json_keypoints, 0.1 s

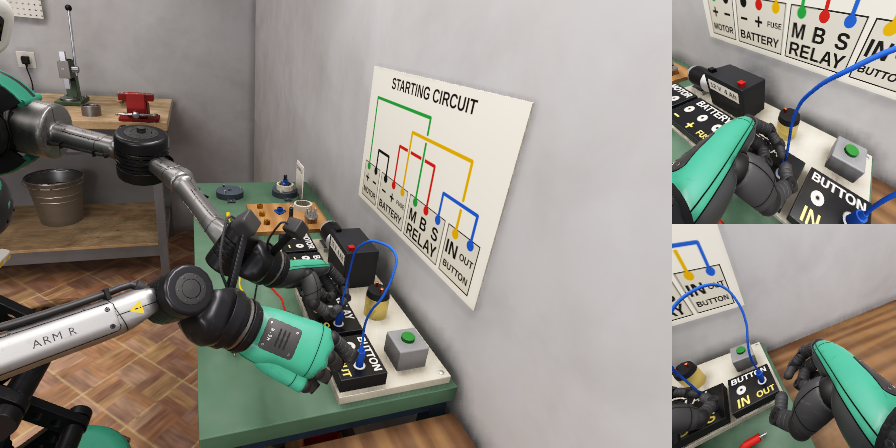R 616 -269 102, 41 54 -73, 80 -60 1, 9, tips 18 30 106, 18 64 108, 6 44 74, -10 40 66, -21 39 60. L 677 -141 60, 57 -39 -73, -57 -82 -1, 0, tips 20 -36 105, 21 -55 107, 6 -44 66, -10 -40 59, -21 -40 53. Base. Camera 507 -683 482, 23 88 -41, 97 -21 9
{"right": {"points": [566.6, -333.9, 190.6, 604.3, -260.5, 102.3, 627.3, -277.6, 102.5], "thumb": [17.8, 30.2, 106.0], "index": [17.6, 64.0, 107.6], "middle": [6.4, 43.7, 74.4], "ring": [-9.7, 40.1, 65.8], "little": [-21.1, 39.1, 59.8]}, "left": {"points": [609.0, -94.5, 147.7, 671.0, -149.4, 60.4, 682.5, -133.0, 60.5], "thumb": [20.2, -36.4, 104.9], "index": [20.7, -54.9, 106.7], "middle": [6.4, -43.5, 66.5], "ring": [-10.0, -40.5, 58.8], "little": [-21.3, -39.7, 53.4]}, "base": [0.0, 0.0, 0.000]}

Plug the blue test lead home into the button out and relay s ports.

{"right": {"points": [569.2, -334.7, 189.4, 606.9, -261.3, 101.1, 629.8, -278.5, 101.3], "thumb": [17.7, 29.8, 106.2], "index": [17.7, 64.2, 107.5], "middle": [6.4, 43.8, 74.7], "ring": [-9.7, 40.1, 65.7], "little": [-21.6, 39.1, 59.1]}, "left": {"points": [609.8, -97.0, 143.7, 670.7, -151.7, 55.4, 682.2, -135.3, 55.4], "thumb": [18.2, -38.4, 104.9], "index": [19.8, -53.4, 105.7], "middle": [6.4, -43.0, 68.9], "ring": [-10.0, -39.5, 60.4], "little": [-20.3, -39.2, 54.4]}, "base": [0.0, -0.1, 0.000]}
